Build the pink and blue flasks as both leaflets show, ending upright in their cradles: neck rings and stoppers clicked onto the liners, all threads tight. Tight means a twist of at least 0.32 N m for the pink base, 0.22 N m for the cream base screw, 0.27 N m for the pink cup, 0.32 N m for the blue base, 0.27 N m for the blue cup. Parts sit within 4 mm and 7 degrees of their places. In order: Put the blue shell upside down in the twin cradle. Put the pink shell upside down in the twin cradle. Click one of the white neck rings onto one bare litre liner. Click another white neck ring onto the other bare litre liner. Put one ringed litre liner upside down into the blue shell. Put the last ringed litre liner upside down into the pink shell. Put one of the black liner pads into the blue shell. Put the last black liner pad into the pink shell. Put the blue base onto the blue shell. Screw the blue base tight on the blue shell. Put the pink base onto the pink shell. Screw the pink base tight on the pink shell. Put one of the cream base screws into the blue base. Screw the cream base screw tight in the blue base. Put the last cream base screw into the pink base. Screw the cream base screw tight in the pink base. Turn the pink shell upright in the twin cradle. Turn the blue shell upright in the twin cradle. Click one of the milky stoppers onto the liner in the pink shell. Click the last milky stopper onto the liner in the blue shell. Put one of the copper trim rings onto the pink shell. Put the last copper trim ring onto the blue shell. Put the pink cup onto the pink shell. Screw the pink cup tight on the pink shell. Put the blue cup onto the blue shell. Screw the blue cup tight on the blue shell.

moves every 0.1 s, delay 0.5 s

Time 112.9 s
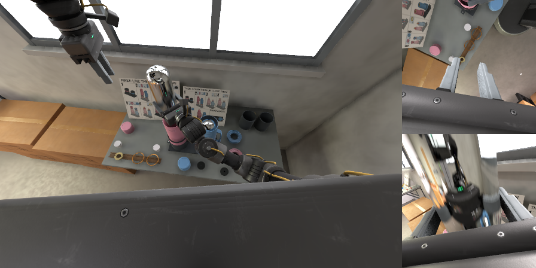C561 R457613357438500578578501562088e555637279 L426574340500600499516499401030e387493291

hold
R501507499 L500499505500503500500
R503515499 L500499515500506500500
R504520501500501500500 L502499530500511500500
R505519502 L507500540500514500500
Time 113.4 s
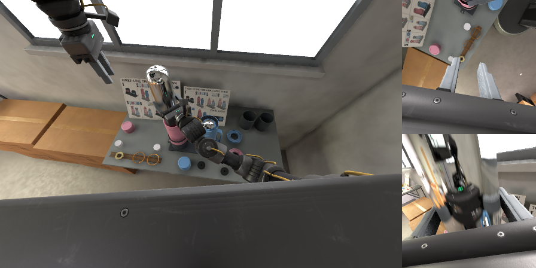C561 R457613358438500578578500562088e555637281 L427574340500600500517500401030e387493293

R503512502500501500500 L523500532501511500500
L540500515501505501500
L551499502e535497513
L554499497e536497512
L553499498e534499510
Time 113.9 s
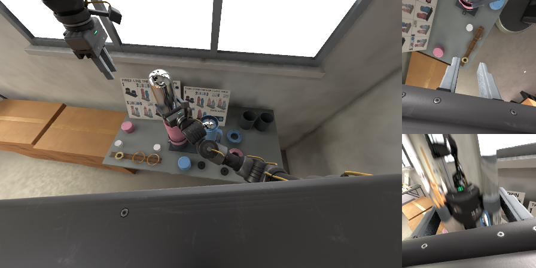C560 R458618358438500579579500562088e557638280 L427574347500600499508499400030e392494297

L550500500e534501510
L541501501
L530500500
L516499498
L505499498
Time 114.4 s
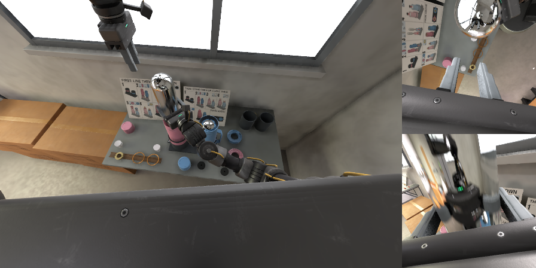C561 R459621358439500579579500561088e557638278 L446574355499600500498500400030e409494305

hold
hold
hold
hold
L496505499
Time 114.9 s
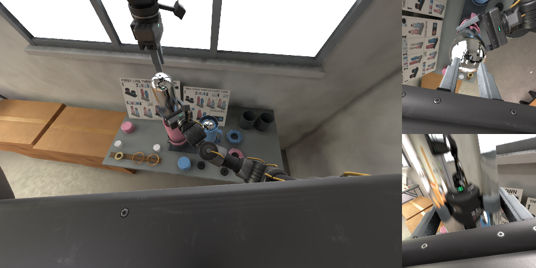C561 R459621358439500579579500561088e557638277 L465574355499600500498500400030e422494308

L492511498
L490514499
L492514500
R500500500 L496513500
L499510499
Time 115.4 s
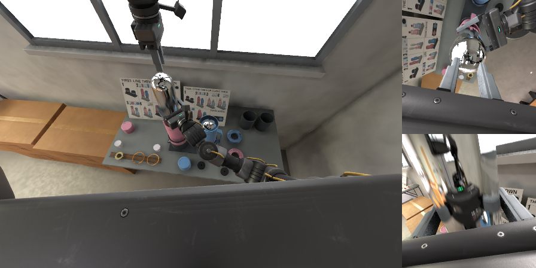C561 R459621358439500579579500561088e557638278 L465574355499600500498500400030e423494308

L501506499
hold
hold
L500499500500500500470
hold
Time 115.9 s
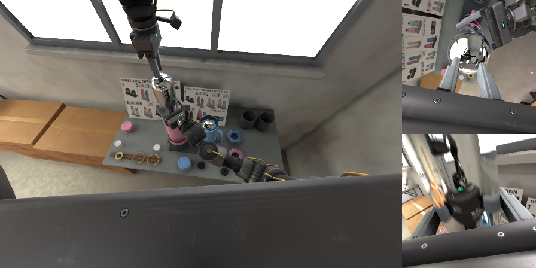C561 R459621358439500579579500561088e557638278 L461580355500600500498500400030e419498310

hold
L500500499
hold
hold
hold
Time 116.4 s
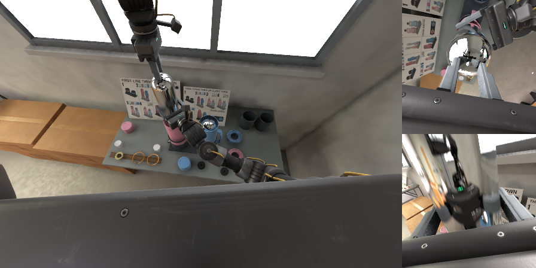C561 R459621358439500579579500561088e557638278 L461582355500600500498500400030e418499311

hold
R500499500500500500522
hold
hold
hold
hold
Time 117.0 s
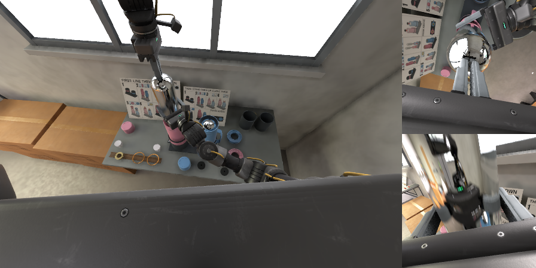C561 R459621358439500579579500561088e557638278 L461582355500600500498500400006e418499311

hold
R503500496
R508500489
R515500481
R521501473
R523506470
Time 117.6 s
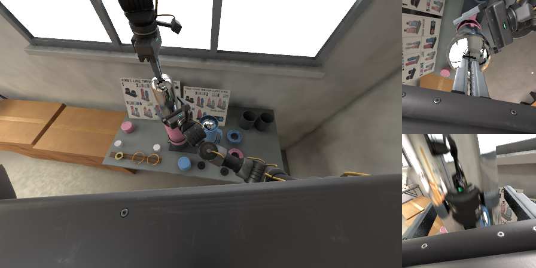C561 R459621358439500579579500561110e557638278 L461582355499600500498500400006e418499311

R522515471
R518524477e522505479
R514532482
R510532487
R508527490
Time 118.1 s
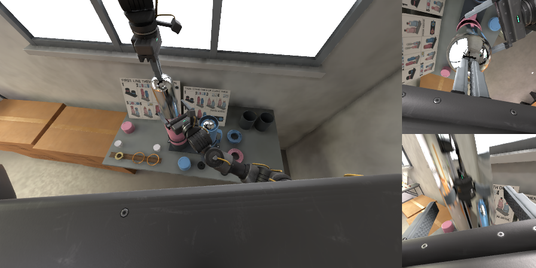C561 R465621350439500579579500561110e562641272 L461582355500600500498500400006e418499311

R505517493
R503508496
hold
hold
hold
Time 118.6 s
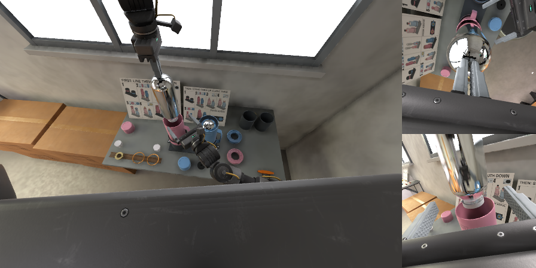C561 R473634340439500579579500561110e572643261 L461582355499600500498500400006e418499311

L499507500
L499518501
L499533501
L499544501e496524513
L500551500e497528514
L500552500e498530514
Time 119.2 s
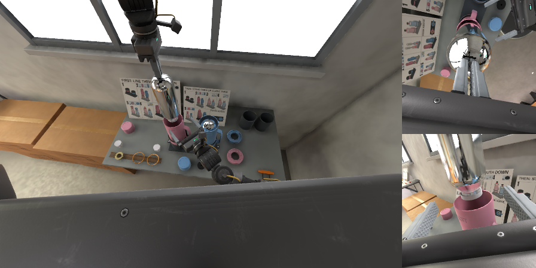C561 R474638338439500579579500561110e574644259 L461582355500600500498500400006e418499311

R500499499 L501551499e499532514
L500550499e499532513
L500551499e502535513
L500551500e502535511
L500550500e503533509
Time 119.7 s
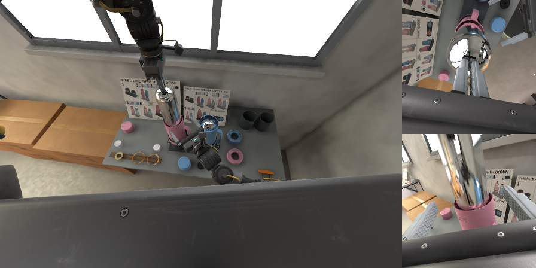C561 R474638338439500579579500561110e574644259 L461600355499600500498500400006e417509317

L500544500
L500531499
L500520499
L500513499
L500513499
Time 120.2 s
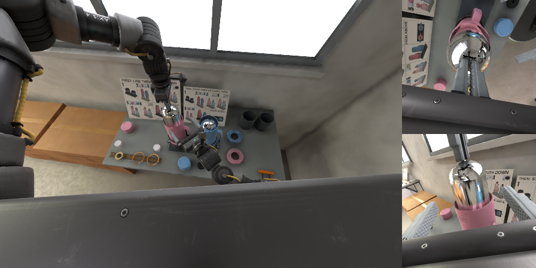C561 R474638338439500579579500561110e574644259 L461628355499600500498500400006e417527324

L501512500
L501511500
L500507499
hold
hold
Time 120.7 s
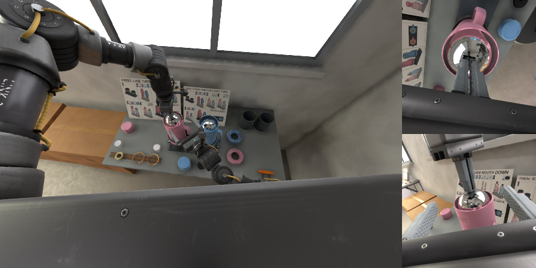C561 R474637338439500579579500561110e574644259 L460644355499600500498500400005e419538326

hold
L499501500500500500525
hold
hold
hold
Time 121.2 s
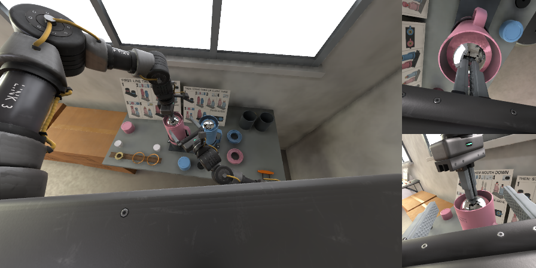C560 R474637338439500579579500561110e574644259 L461648355500600500498500400005e419542327

L500500500
hold
hold
hold
R508500496500500500468 L500490500
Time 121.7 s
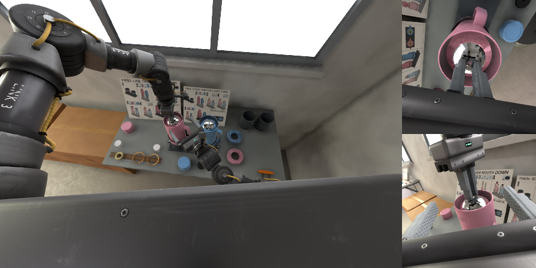C561 R474637338439500579579500561110e574644259 L461648355500600500498500400020e419542327

R519500490 L500481500
R533500483 L500475500
R542501478500500499500 L501477499
R546507476500498494500 L501485499
R546515476500496487500e555482489
R543526477500494477500e556477496 L500500501
R538535479500492469500
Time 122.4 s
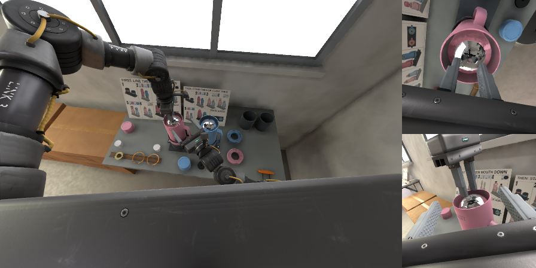C561 R478637336439500579579500561091e578644257 L461644355500600500498500400030e419539326

R533545481500489461500
R530550483500486456500
R529552483499483455500
R529552483497480456500
R529553482496476458500
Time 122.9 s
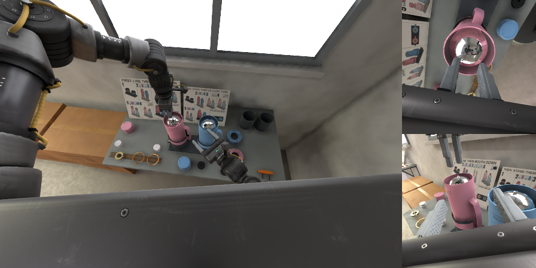C560 R500643325436512576575486565078e603637250 L461638355500600500498500400030e418535326

R530552482494473460500
R530551482492470463500
R529548483491469465500
R527549484489467467500
R524548486487467469500e459500553
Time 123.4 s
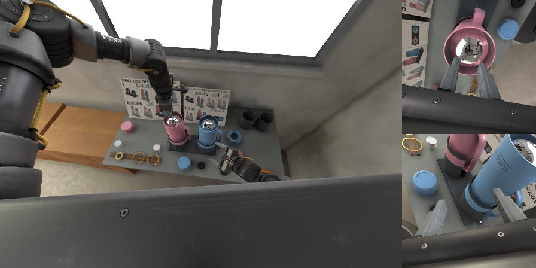C560 R516668315445559559528446579078e618627256 L461638355500600500498500400030e418535326

R518544489486469473500
R512538492486473478500
R506528494489480485500
R503518496492487491500 L500499499
R501509498495493495500
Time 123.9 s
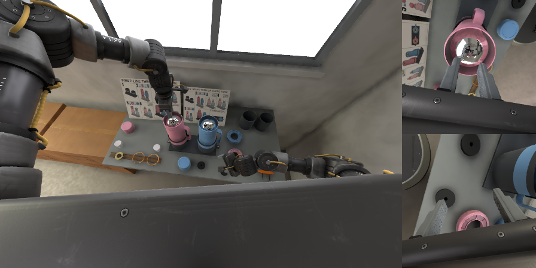C561 R530694306472592527452462579078e616620279 L461638355500600500498500400030e418535326

hold
hold
R499500499
hold
hold
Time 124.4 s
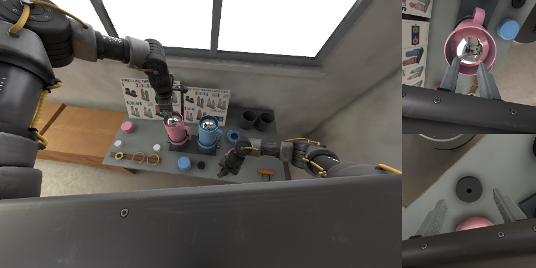C561 R537711302498600502416498554078e598622294 L461638355500600500498500400030e418535325

hold
R500500499
hold
hold
hold
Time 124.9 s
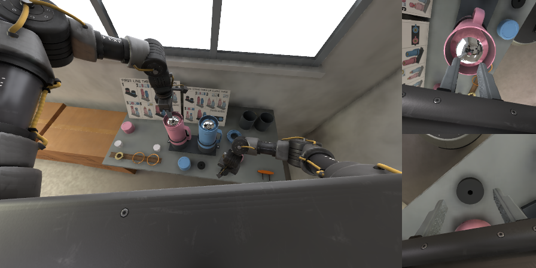C561 R537712302500600500414500552078e595622295 L461638355500600500498500400030e418535326

R499505501
R499510502
R499515501
R499517501
R499516500
R500513500
R500507500
hold
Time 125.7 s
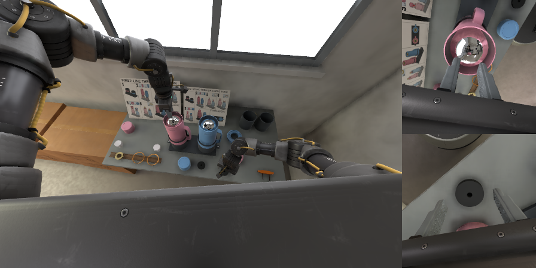C561 R536715303500600500414500552078e595623295 L461638355500600500498500400030e418535326

hold
R500500500500500501460
R500500500500500501460
R500500499500500500460
R500500499500500500460
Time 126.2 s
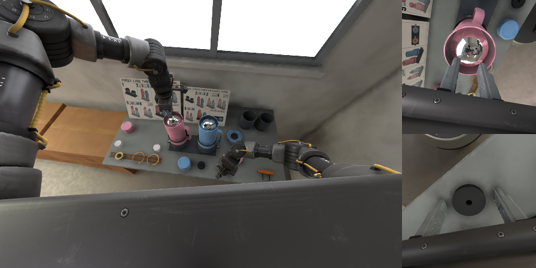C561 R536721303500600500414500552078e593625293 L461638355500600500498500400030e418535326

R500500500500500500460
R500500500500500500490
R500500500500500500490
R500500500500500500490
hold
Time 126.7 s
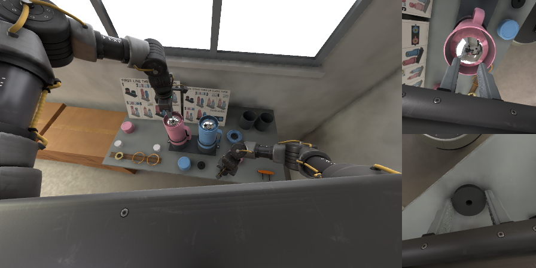C561 R536721303500600500414500552052e593625293 L461638355500600500498500400030e418535326

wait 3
R500491500 L491499497500499500500
R500481500 L479498493500498500500e481494495
R500467500500497500500 L463496487500496500500e465490490
R499456500500494499500 L452495482500495500500e456491486
R499448501500491499500e501474530 L445494480500494500500e446497481
R499446500500489499500e497462542 L444495480499494500500e443503477
R500445501499488499500e493453548 L445495481499494500500e446502474
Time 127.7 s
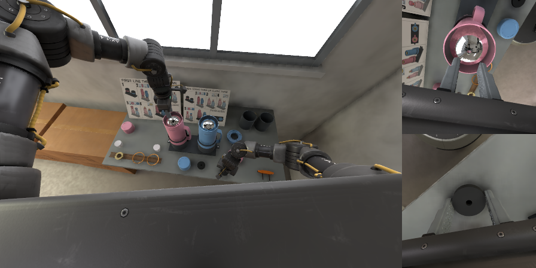C561 R536719303499600500414500552051e593624293 L458638354500600500499500400030e416535325

R500445502499488499500e489447548 L447495482499494500500e452499472
R497446505499488499500e484442547 L459495485500495500500e463501475
R494446509499488499500e479436544 L471496489500496500500e472506481
R489449517499487499500e475431540 L485498494e485506489
R485453523499487499500e473430533
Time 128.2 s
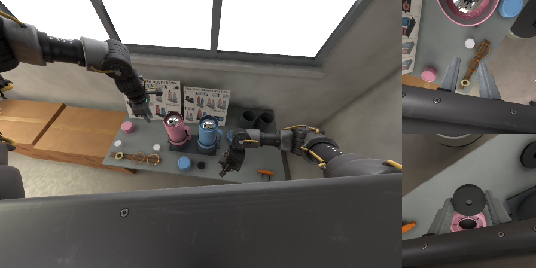C560 R536695303499600501408499540051e596614304 L433636346500600500509500400030e394533318

R481456529499488500500e472430525
R479458531499488500500e475433518
R478459531499488500500e477441511
R478459531499488500500e483453507 L500500499
R478459531500488500500e488460503
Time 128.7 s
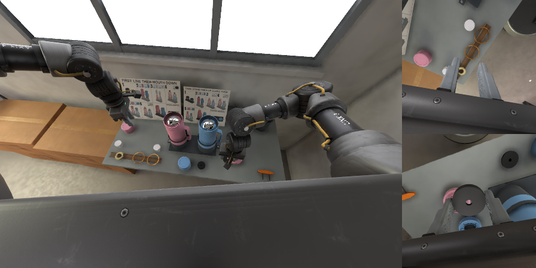C560 R533668308500600501402500519051e588584327 L417634340500600500516500401030e376534307

R478461533500489500500e487465501
R477468535500491500500
R476476535500493500500
R479486529
R486494520
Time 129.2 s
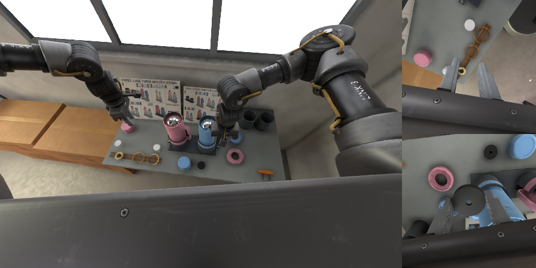C561 R522647324500600500400500498051e576553335 L417634340500600500515500401030e376534307

R493499510
hold
hold
R501500499500499500500
hold
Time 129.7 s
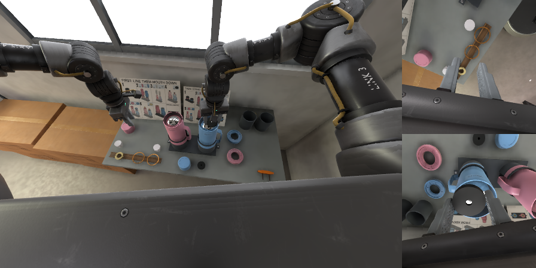C561 R511634340500600499401500485051e567541335 L417634340500600500515500401030e376534307

hold
R499507506
R499514511
R499521515
R499522516
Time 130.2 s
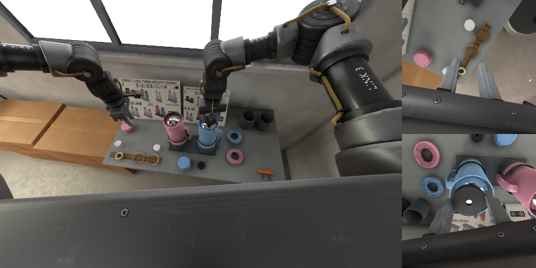C561 R510634341500600500401500485051e565541335 L417634340500600500515500401030e375534307

R499520513
R500515507
R500512502
R500512499
R500512499
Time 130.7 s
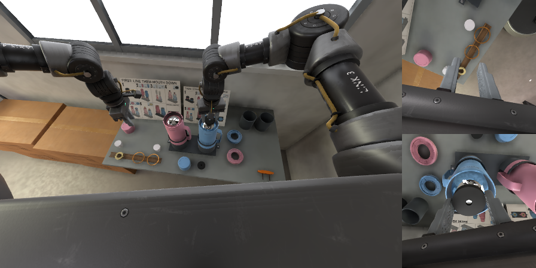C561 R509640346500600499401500484051e563544336 L417634340500600500515500401030e375534307

R500511500500500500519
R500507500
R500503500
hold
hold
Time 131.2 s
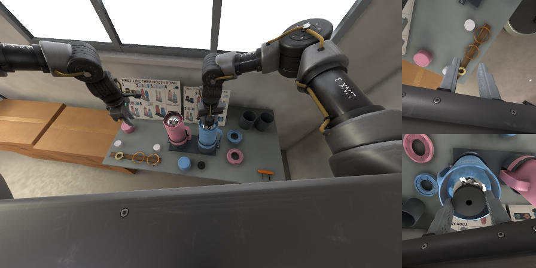C560 R509648349500600500401500484051e562550336 L417634340500600500515500401030e376534307

hold
hold
hold
hold
hold
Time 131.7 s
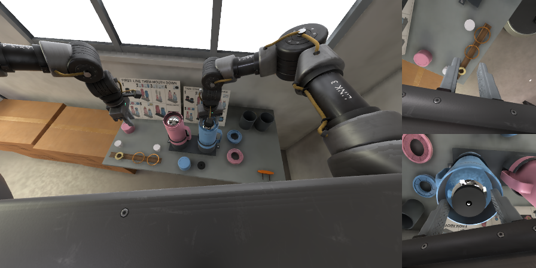C561 R509650349500600499401500484070e561553336 L417634340500600500515500401030e376534307

R501499500
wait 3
R500490500 L508507497500500500540
R503479500 L517516494500499500540
R516473501 L529527490500498500540
R533475501500501500500e534477498 L537534486500498500539
R548481501500504501500e546480495 L541538480500498500500
R557489501500507501500e553488492 L540537476500498500500
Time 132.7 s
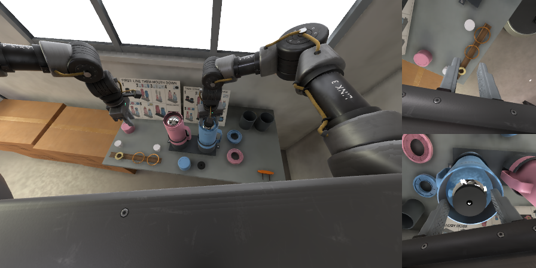C561 R509650349500600499401500484070e561552336 L417634340500600500516500401030e376534307

R561493501500512500500 L537537470500498500500
R561493501499516500500 L533536465500498500500
R559493501499517500500 L529534462500497500500
R559493501500517499500 L530535462500497500500e529533510
R559494501500513499500 L534536470500497500500
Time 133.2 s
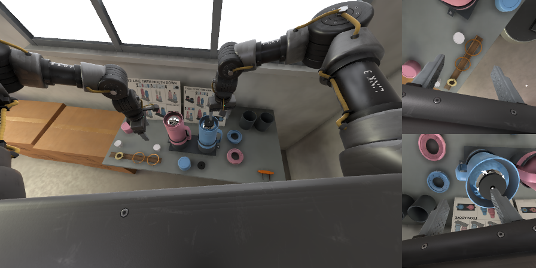C561 R524638349500600500401500488070e574543335 L434650333500600500519500402078e385544315

R558494501500507500500 L540538481
R547495501500503500500 L543538496500498500500
R532496501 L545536508501497499500
R516498500 L545536513501497499500
R504499500 L544536513500498500500e548528497
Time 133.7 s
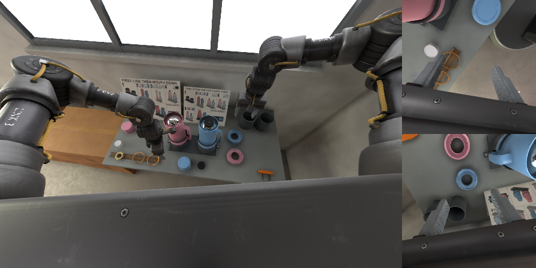C561 R555635350500600500401500515070e602541327 L450669315500600499523500403078e399562321

Re498496501 L544536508500498500500e549526494
L545537502501498500500
L545539495501497499500
L542537491
L532530491501498500500e531532478
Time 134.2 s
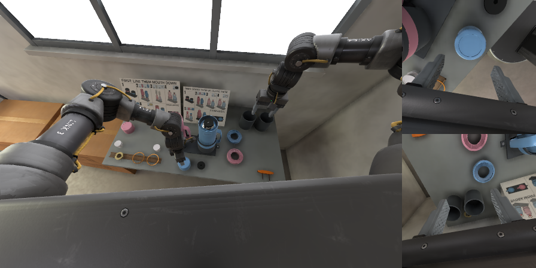C561 R572633350499600500402499520070e618540318 L473688315500600500528500404078e421581323

L523521493e520527480
L510511496
L504504499
hold
hold
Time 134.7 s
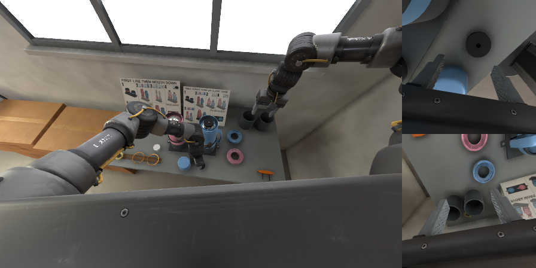C561 R572633350500600500402500520070e617539318 L495707314500600499531499405078e445596316

L499505499
L498511499
L499516499e501513490
L499517501e501516488
L499517500
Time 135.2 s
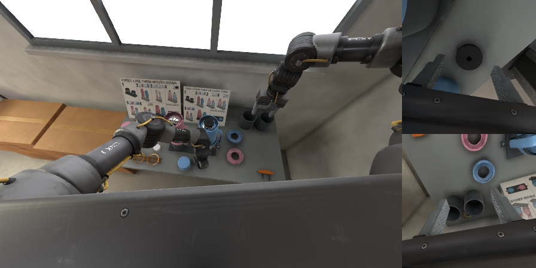C561 R572633350500600500402500520070e617539318 L500711313500600500532500405078e451604310

R500500500 L499514500
L500508500
hold
L500500500
L500500500500500500460
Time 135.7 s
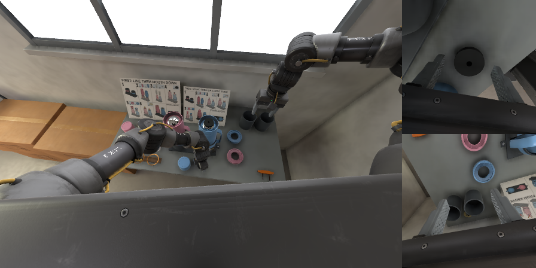C561 R572633350500600500402500520070e617539318 L499718313500600500532500405078e452608307

L500500500500500500460
L500499500500500500460
L500499500500500500460
L500500500500500500460
L500500499500500500490
L500500499500500500490
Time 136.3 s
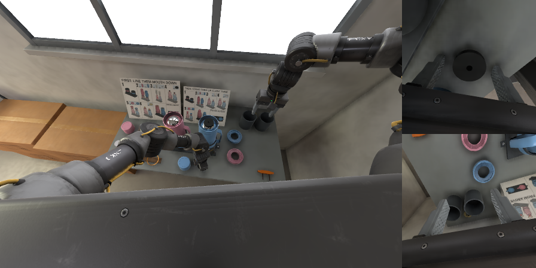C561 R572633350500600500402500520070e617539318 L499721313500600500532500405078e453611305

L500500500500500500490
hold
hold
hold
hold
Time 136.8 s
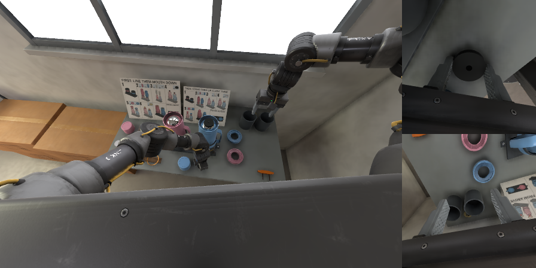C561 R572633350500600500402500520070e617539318 L499721313500600500532500405051e453611305

L499491500
L499480500
L500465500
L500454500499501500500
L500445500499502500500e487469523
L499444500e490467522
L500442501500502500500e492466520
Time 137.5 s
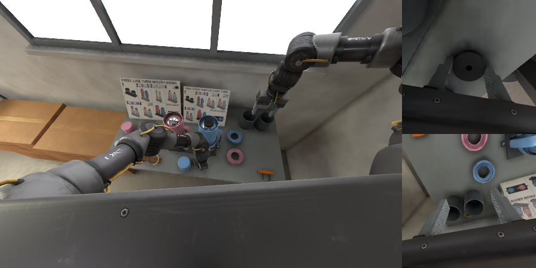C561 R572633350500600500402500520070e617539318 L499718313500600500532500405051e452610305

L498442502e495460520
L496443505499502501500e497451521
L494443508499502501500e498442521
L491445512499502500500e496439518
L488445515499502500500e491439514
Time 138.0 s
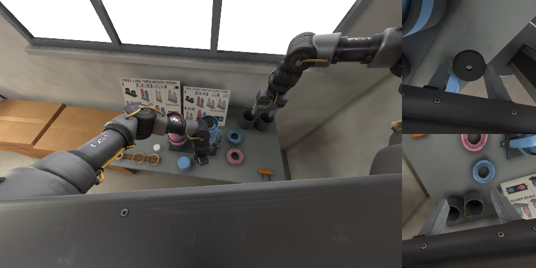C561 R572633350500600500402500520070e617539318 L499693313500600500530500405051e445597315

L486447518499502500500e487448509
L485448519499502501500e482451505
L484449520e484447503
L485448521500502500500e483447500
L485448521500502500500e480452497
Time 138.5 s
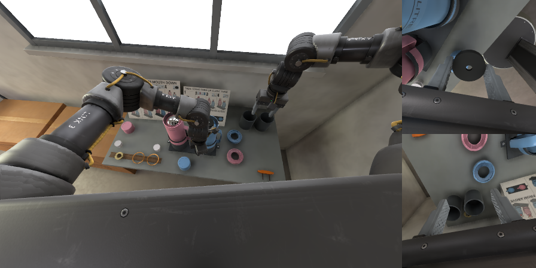C561 R572633350500600500402500520070e617539318 L496664317501600501527500404051e442572325

L485448521500502500500e482456494
L484449520e486450490
L485449520499502500500e487451488
L485449521
L484449521500502500500
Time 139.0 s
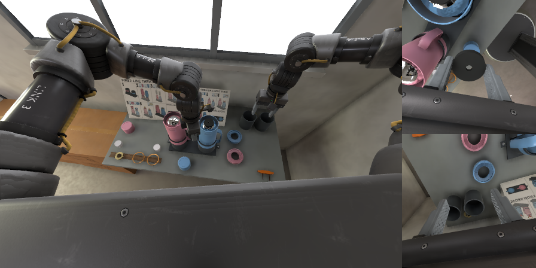C561 R572633350500600500402500520070e617539318 L489638327500600500523500403051e434545328

L484449522500502500500e490464485
L483451522500502501500e496460482
L481458527500502501500e498466483
L478468530500502500500e498478488
L480482528
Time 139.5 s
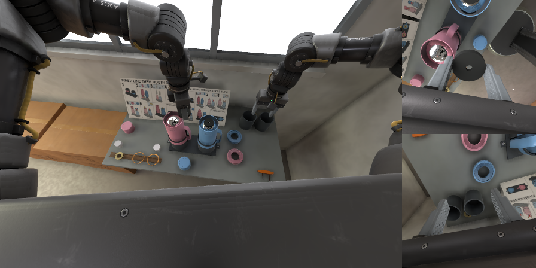C560 R572633350500600500402500520070e617539318 L481611338501600499521499402051e426522323

L484493522501501500500
L491499512
hold
hold
hold
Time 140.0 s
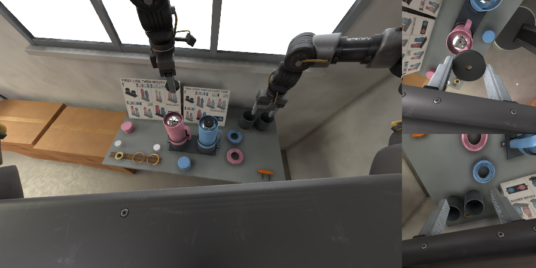C560 R572633350500600500402500520070e617539318 L471589352501600499517499401051e422505316

hold
hold
R499503500 L499503501
R500508500e500509500 L499509500e501508500
R500515500e500516500 L500515499e501515500
